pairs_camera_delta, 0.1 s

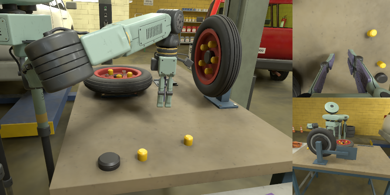R 57 5 719, -4 93 36, 5 36 -93, 38. Base. Camera 357, 3 -93 -35

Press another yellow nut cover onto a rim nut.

position x=+26 y=+26 z=-35 rotation rx=-0.2 ry=+0.1 rz=-0.2 | base forward=+0 left=+0 turn_left=+0.0
